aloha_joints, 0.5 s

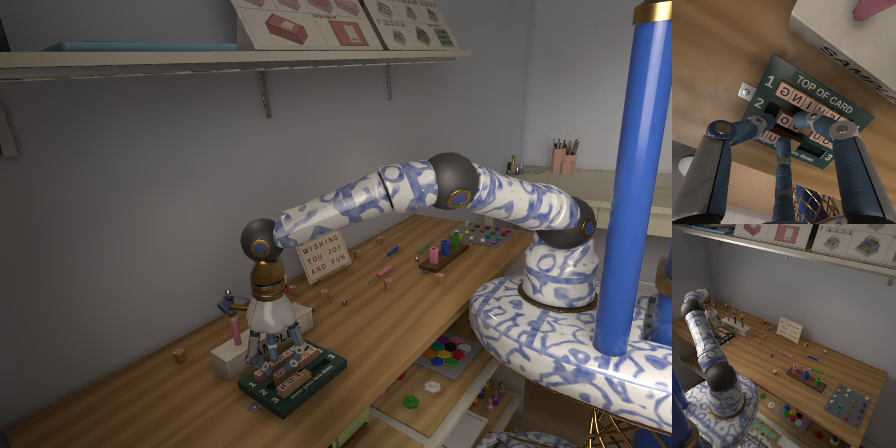R joints -70 60 -33 54 27 70 135, 419 513 61, 6 1 -100, -3 -100 -1, 26, tips 0 -20 146, 19 10 147, -19 11 147. Torso joints 477. Base. Camera -119 905 546, 63 -70 -32, -76 -65 -9
[-1.224, 1.046, -0.572, 0.948, 0.477, 1.218, 2.356, 0.18, 0.000, -0.020, 0.146, 0.019, 0.010, 0.147, -0.019, 0.011, 0.147, 0.477, 0.000, 0.000, 0.000]

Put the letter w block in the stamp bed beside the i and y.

[-1.224, 0.799, -0.574, 1.293, 0.401, 1.105, 1.829, 0.22, 0.000, -0.024, 0.146, 0.021, 0.011, 0.147, -0.020, 0.012, 0.146, 0.477, 0.000, 0.000, 0.000]
